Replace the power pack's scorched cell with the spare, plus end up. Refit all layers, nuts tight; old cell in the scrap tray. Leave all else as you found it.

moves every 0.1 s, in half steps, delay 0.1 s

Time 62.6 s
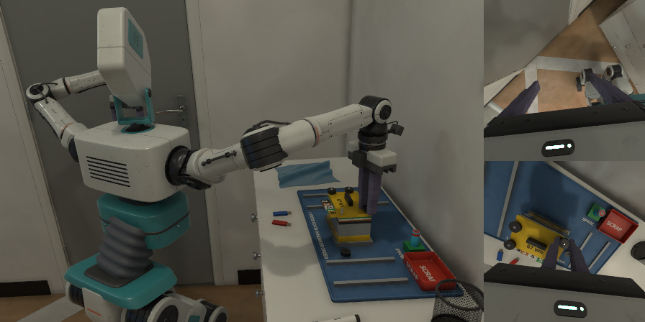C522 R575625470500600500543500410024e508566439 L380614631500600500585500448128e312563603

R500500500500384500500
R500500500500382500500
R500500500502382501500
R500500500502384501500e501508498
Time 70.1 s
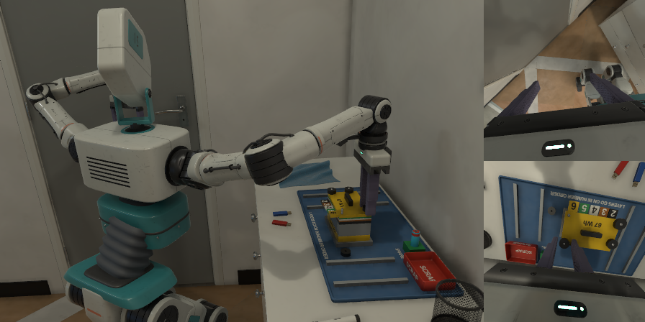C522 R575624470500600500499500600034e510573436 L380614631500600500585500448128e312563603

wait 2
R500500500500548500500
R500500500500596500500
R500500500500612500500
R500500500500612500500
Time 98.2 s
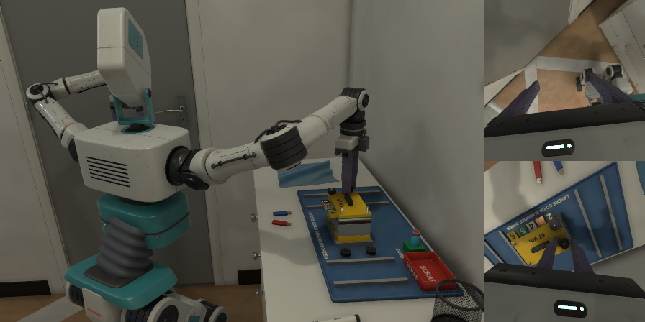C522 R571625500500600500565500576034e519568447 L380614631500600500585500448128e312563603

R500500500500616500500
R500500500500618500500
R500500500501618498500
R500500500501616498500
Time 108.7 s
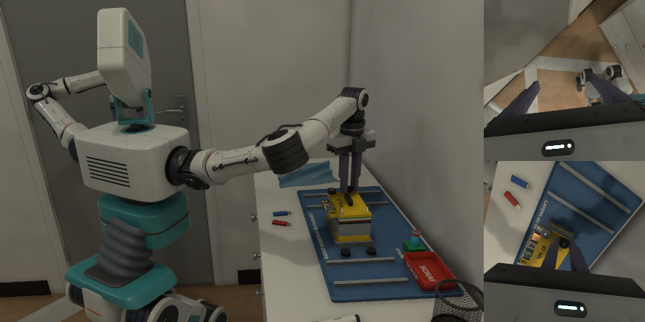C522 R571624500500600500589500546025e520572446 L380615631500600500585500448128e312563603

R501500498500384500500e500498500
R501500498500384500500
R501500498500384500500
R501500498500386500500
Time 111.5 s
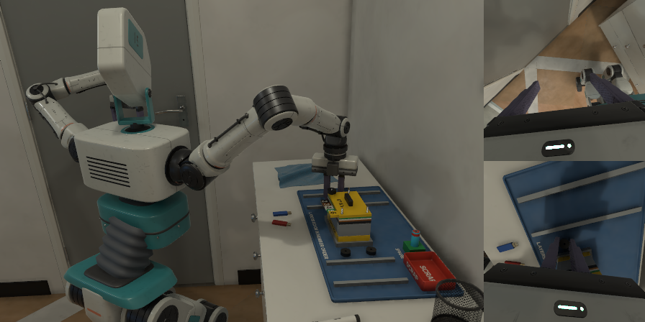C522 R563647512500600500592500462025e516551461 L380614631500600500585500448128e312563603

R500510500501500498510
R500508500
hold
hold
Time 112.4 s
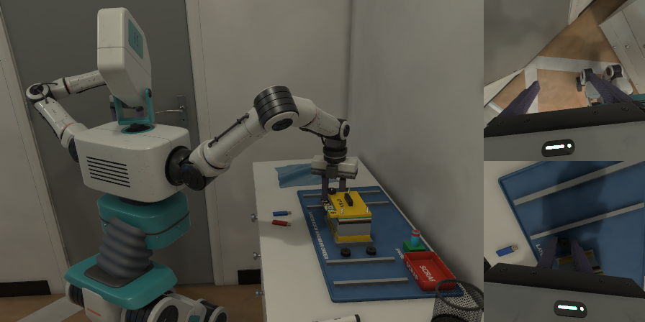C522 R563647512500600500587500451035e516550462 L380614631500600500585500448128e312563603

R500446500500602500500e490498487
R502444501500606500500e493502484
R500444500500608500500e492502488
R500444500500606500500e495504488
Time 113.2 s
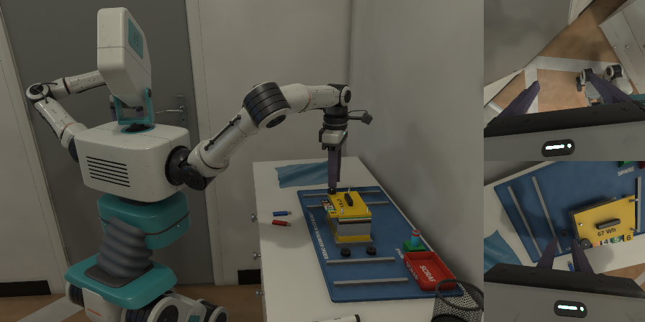C522 R563623512500600500448501415035e511548458 L380614631500600500585500448128e312563603

R490478474499606502500e491510477
R487490466500606500500e487514469
R485500459500604500500e473500476
R485506462499590502500e467486486
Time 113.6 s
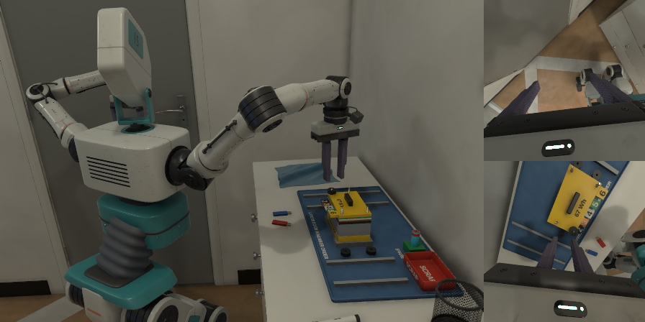C522 R561618506500600501402501480035e508550453 L380614631500600500585500448128e312563603

R487506469499570502500e480498484
R494504482500540500500e493508484
hold
hold
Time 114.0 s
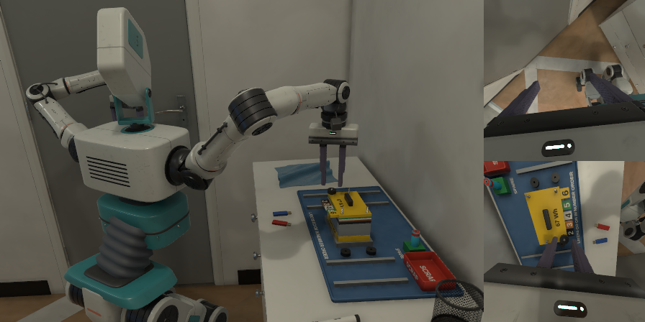C522 R559619500500600501405500532035e503549449 L380614631500600500585500448128e312563603

hold
hold
R500514500500496500500
R500526500500492500500
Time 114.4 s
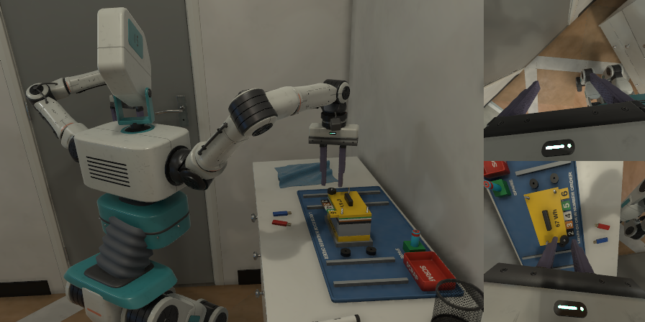C522 R559619500500600500405500532035e503549449 L380614631500600500585500448128e312563603

R500530500500492500500
R500526500500492500483
R500516500500488500500
R500504500500486500500
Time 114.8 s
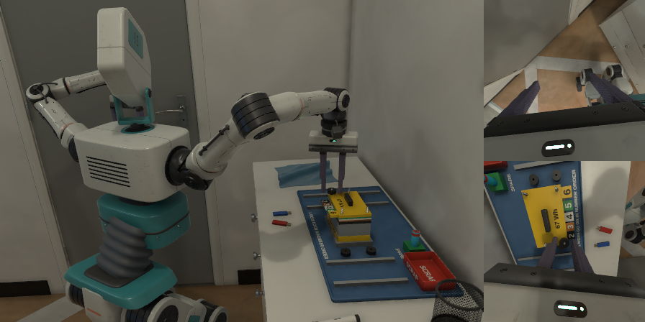C522 R559625500500600500404500527035e505551448 L380614631500600500585500448128e312563603

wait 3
R500500500500500500493
hold
hold
R500500500500450500500
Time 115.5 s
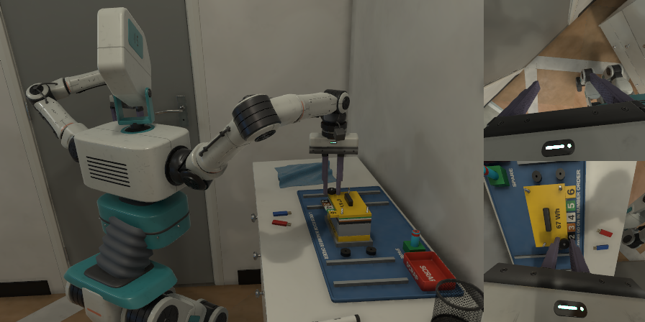C522 R559625500500600500402500521024e505552447 L380614631500600500585500448128e312563603

R500500500500400500500
R500500500500384500500
R500500500500382500500
R500500500500382500500e521548484
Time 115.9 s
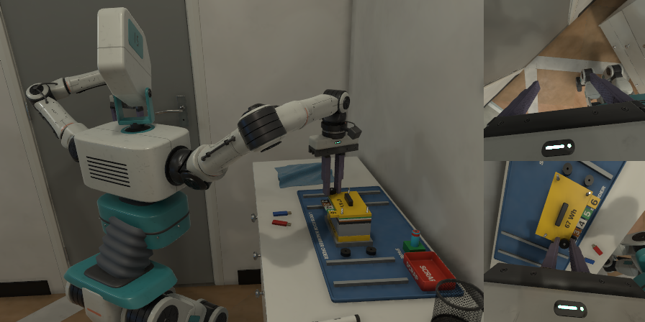C522 R559625500500600500408500462024e508558444 L380614631500600500585500448128e312563603

R498500499500384500500
R498500499500384500500
R498500499500384500500
R498500499500384500500
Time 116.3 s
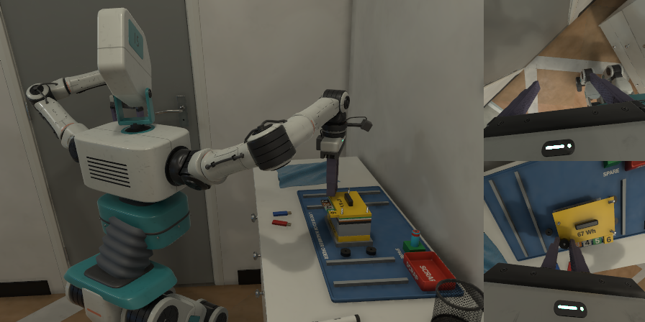C522 R559625500500600500472500404024e512568441 L380614631500600500585500448128e312563603

R498500499500384500500
R498500499500382500500e504508498
R498500499500382500500
R498500499500384500500e498500499
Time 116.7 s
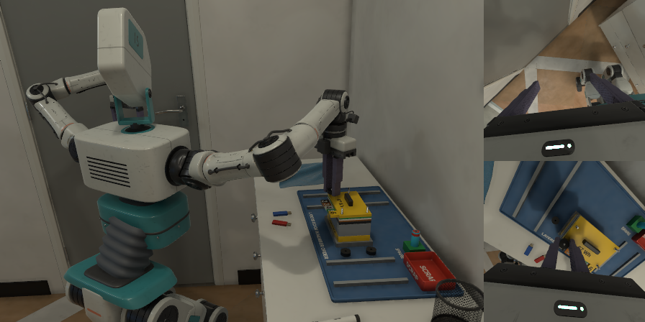C522 R559625500500600500558500419024e515573440 L380614631500600500585500448128e312563603

R498500499500384500500e500502500
R500500497500384500504e497494500
R500500497500384500500
R500500497498384499500e499494502
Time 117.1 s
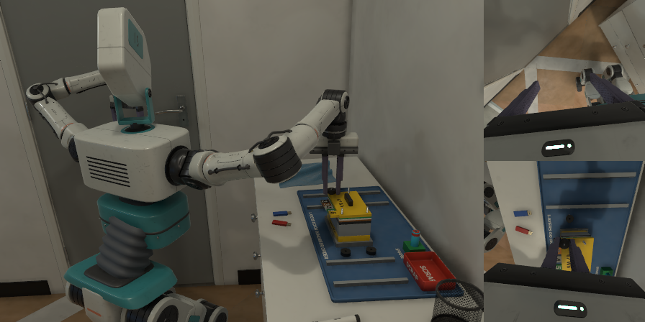C522 R559625500500600501600500495024e515573440 L380614631500600500585500448128e312563603

R501500498498382499500
R501500498500382500500e499496502
R501500498500384500500
R501500498498384499500e497496500
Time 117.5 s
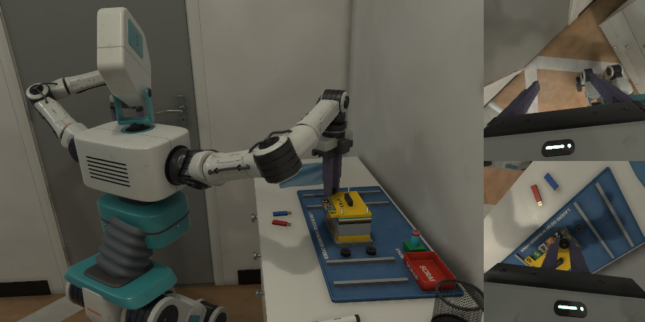C522 R558625500500600500566500575024e515573440 L380615631500600500585500448128e312563603

R501500498500386500510e497494500
R501500498500404500500
R502500501500428500500
R500500500500460500500
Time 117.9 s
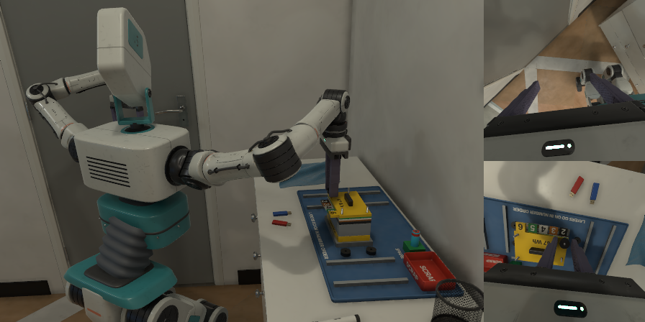C522 R559625500500600500490500599034e515574440 L380614631500600500585500448128e312563603

hold
hold
hold
R500500500500548500500
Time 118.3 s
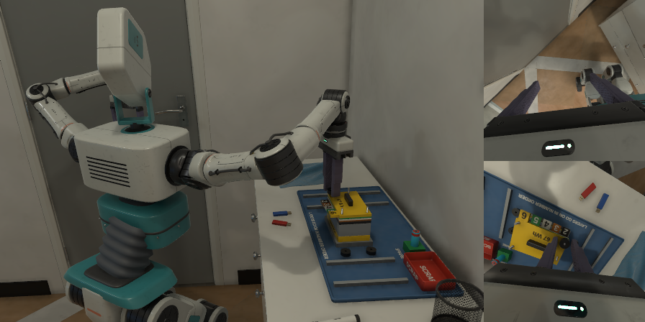C522 R559625500499600500472500596034e516575440 L380614631500600500585500448128e312563603

R500500500498598499500
R500500500498614499500
R502500501500614500500
R500500500503612500500
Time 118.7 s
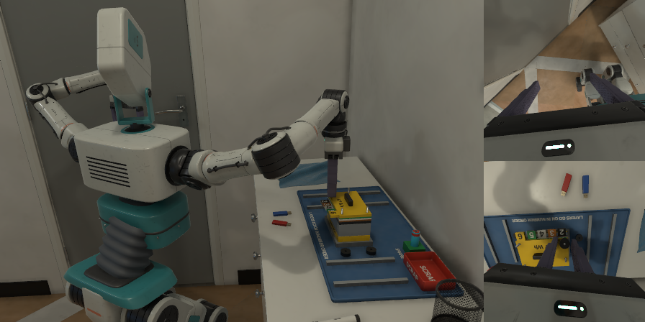C522 R559625499500600499530501595034e514570441 L380614631500600500585500448128e312563603

R500500500501614498500
R500500500500614500500
R500500503500614500500e481458513
R500498500500614500500
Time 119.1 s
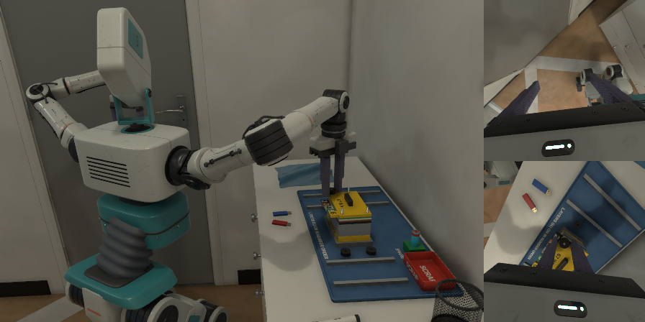C522 R559625500500600500592500538034e510563442 L380614631500600500585500448128e312563603

R500498500500612500500
R500500500501614498500
R500500500501614498500e482468516
R500500500500614500500e494488508
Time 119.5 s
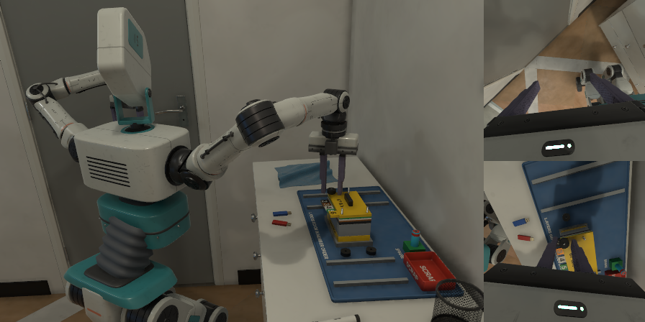C522 R559625500500600500588500453034e506554446 L380614631500600500585500448128e312563603

R502500501500614500500e499496502
R500500500500612500500e498500499
R498500499500612500500e501506496
R500500500500614500500e500504497
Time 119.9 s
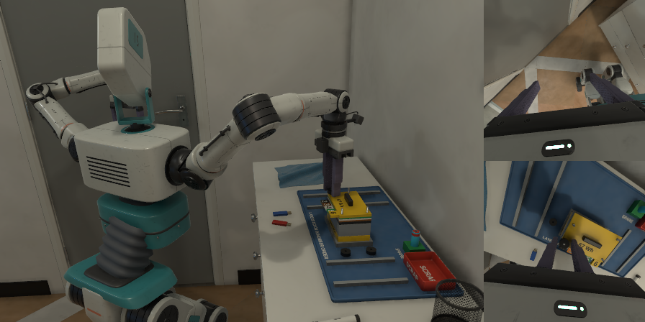C522 R559625500500600500521500402034e505552448 L380614631500600500585500448128e312563603

R502500501500614500500e497494503
R500500500500614500500e499496502
R500500500500614500500e503504497
R500500500500614500500e501504498
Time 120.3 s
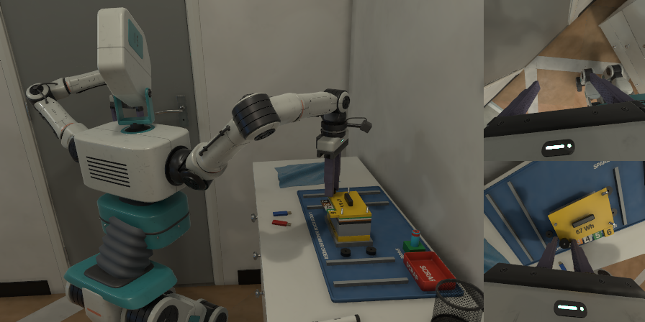C522 R559625500500600500438500421034e505551447 L380614631500600500585500448128e312563603

R500500500500610500500e497496503
R500500500500588500500e499494504
R500500500500560500484e504504498
R500500500499530502500
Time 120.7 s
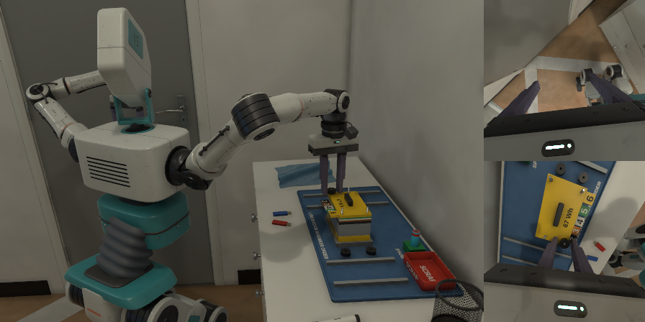C522 R559625500500600500401500489034e505551448 L380614631500600500585500448128e312563603

hold
R500500500500502500500
hold
hold
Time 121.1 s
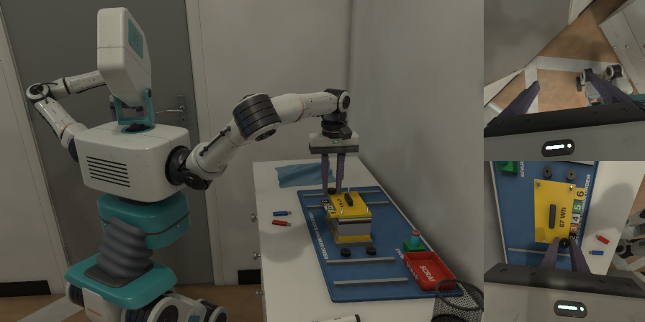C522 R559625500500600500400500503025e505552447 L380614631500600500585500448128e312563603

R500502500500490500500
R500502500500450500492
R500502500501406498500
R500500500501386498500e520548475
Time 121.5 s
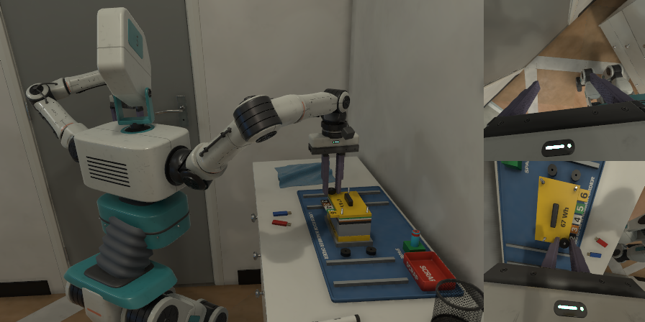C522 R559625500499600500401499486025e506553447 L380614631500600500585500448128e312563603

R501500498500382500500
R501500498500384500500
R500500500501384498500
R500500500500384500500
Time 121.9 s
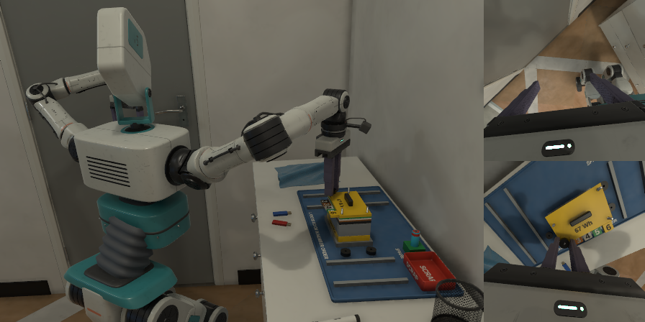C522 R559625500500600500448500415025e511563442 L380614631500600500585500448128e312563603

R500500500500384500500
R500500500500384500500
R500500500502384501500
R500500500502382501500e504512498
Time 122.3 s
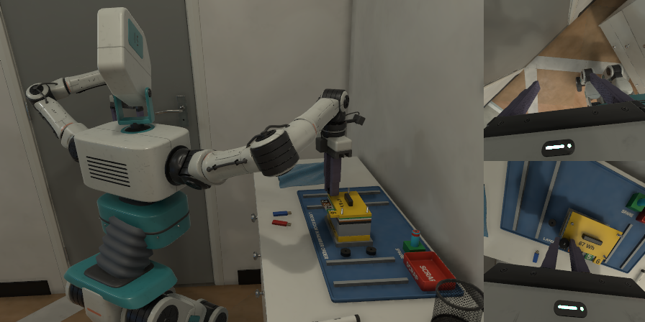C522 R559625500500600500534500406025e514571441 L380614631500600500585500448128e312563603

R500500500500382500500e500502500
R500500500500384500500e498498499
R500500500500384500500e500500500
R500500500500384500500e499496502
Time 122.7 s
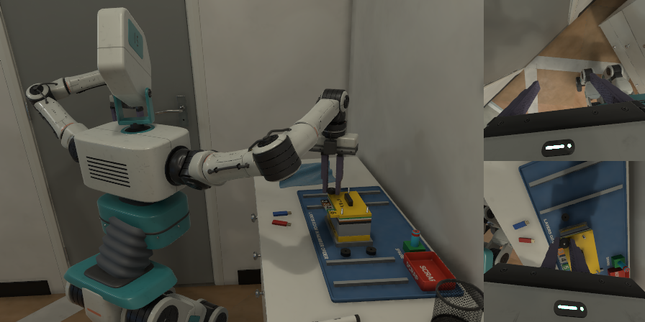C522 R559625500500600500595500468025e515572441 L380614631500600500585500448128e312563603

R500500500500382500500
R500500500500382500500e500500500
R500500500500384500500
R500500500500384500500e499496502
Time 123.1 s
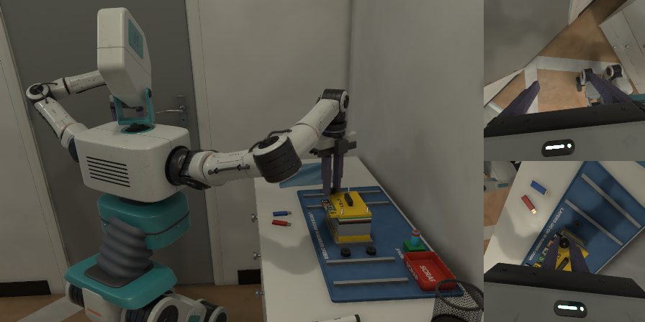C522 R559625500500600500584500554025e515573440 L380614631500600500585500448128e312563603

R500500500500382500500
R500500500500382500500e499494502
R500500500500386500510
R500500500500404500500
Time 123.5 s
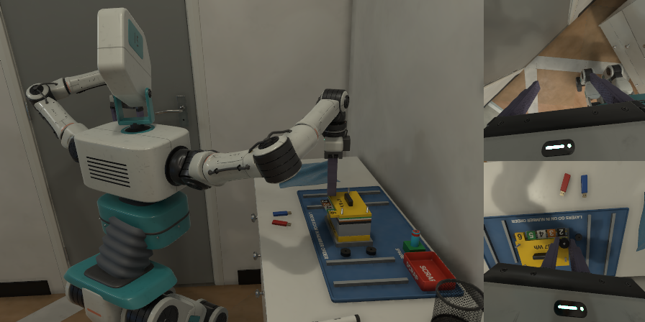C522 R559625500500600500510500600025e515573440 L380614631500600500585500448128e312563603

R500500500500428500500
R500500500500460500500
hold
hold
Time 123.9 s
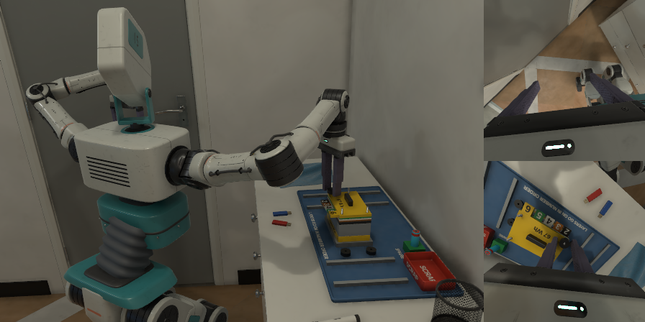C522 R559625500500600500456500590035e516576440 L380614631500600500585500448128e312563603

hold
hold
R500502500500550500500
R500502500500600500500
R500500500500616500500e483462504
